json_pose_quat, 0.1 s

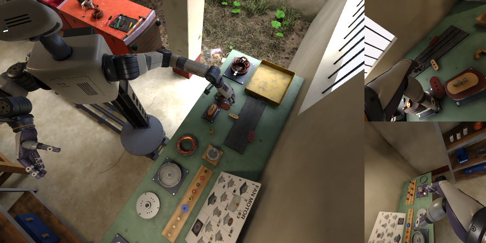R 454 -52 496, 53 73 -43, 66 -67 -33, 96, tips 15 -12 123, 21 106 124, 4 106 125, -13 107 122, -28 104 102. L 61 720 123, -8 5 -100, -59 -81 1, 96, tips 15 13 123, 21 -106 124, 4 -107 125, -12 -107 122, -28 -104 103. Base. Camera 590 453 1082, -39 -1 -92, 8 100 -5
{"right": {"position": [0.454, -0.052, 0.496], "rotation": [0.325, -0.812, -0.240, -0.421], "gripper": 0.096, "thumb": [0.015, -0.012, 0.123], "index": [0.021, 0.106, 0.124], "middle": [0.004, 0.106, 0.125], "ring": [-0.013, 0.107, 0.122], "little": [-0.028, 0.104, 0.102]}, "left": {"position": [0.061, 0.720, 0.123], "rotation": [0.010, -0.949, 0.312, 0.043], "gripper": 0.096, "thumb": [0.015, 0.013, 0.123], "index": [0.021, -0.106, 0.124], "middle": [0.004, -0.107, 0.125], "ring": [-0.012, -0.107, 0.122], "little": [-0.028, -0.104, 0.103]}, "base": [0.000, 0.000, 0.000]}

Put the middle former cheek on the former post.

{"left": {"position": [0.051, 0.740, 0.080], "rotation": [0.021, -0.949, 0.302, 0.087], "thumb": [0.015, 0.012, 0.123], "middle": [0.004, -0.106, 0.125], "ring": [-0.012, -0.106, 0.122]}}
